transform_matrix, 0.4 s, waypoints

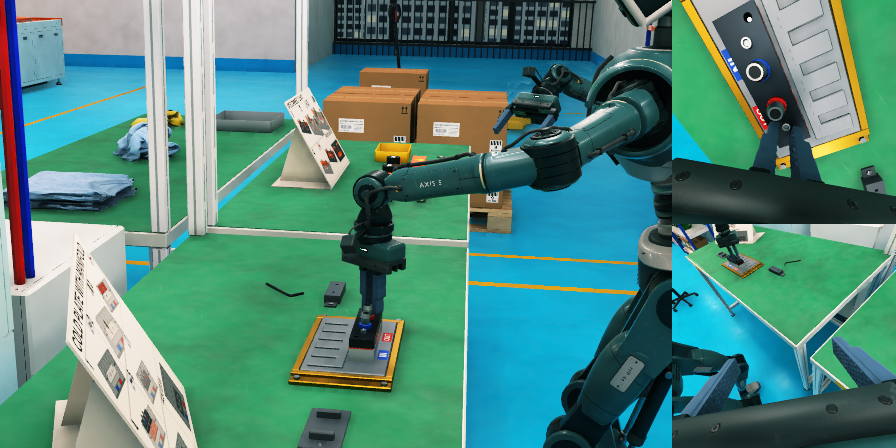R 365 -287 270, 29 77 -57, 94 -35 0, 110. L 437 534 72, -1 -1 -100, 93 -37 0, 15. Base. Camera -86 1964 626, 37 -89 -26, -92 -39 2
right matrix: 0.201 0.936 0.289 0.365 0.534 -0.352 0.768 -0.287 0.821 0.000 -0.571 0.270; gripper: 0.110
left matrix: 0.371 0.929 -0.007 0.437 0.929 -0.371 -0.009 0.534 -0.011 -0.003 -1.000 0.072; gripper: 0.015
base: 0.000 0.000 0.000

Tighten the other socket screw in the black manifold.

right matrix: 0.202 0.936 0.289 0.365 0.534 -0.352 0.769 -0.287 0.821 -0.001 -0.571 0.270
left matrix: -0.565 0.825 -0.009 0.444 0.825 0.565 -0.010 0.534 -0.003 -0.013 -1.000 0.072
